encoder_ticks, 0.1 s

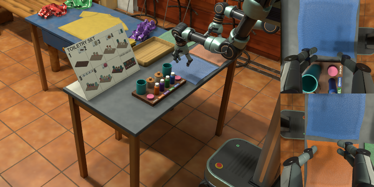R joints 9 -5 86 8 -93 -6, 476 -151 110, 2 23 -97, 99 12 5, 52, tips 0 -35 145, 12 34 146, -12 34 146. L joints 14 -9 76 8 -87 1, 501 100 96, 4 -29 -96, -100 1 -4, 51, tips 0 35 145, 12 -34 146, -12 -34 147. Torso joints 862. Base. Camera -434 1508 1117, 54 -60 -60, -74 -67 1
2154,1991,3024,2143,985,1982,52,0,-35,145,12,34,146,-12,34,146,2204,1941,2913,2136,1060,2058,51,0,35,145,12,-34,146,-12,-34,147,862,0,0,2048

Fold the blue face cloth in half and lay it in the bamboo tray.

2174,1968,2972,2123,1026,2039,52,0,-35,145,12,34,146,-12,34,146,2219,1942,2861,2129,1099,2061,52,0,36,145,12,-34,147,-12,-34,147,862,0,0,2048
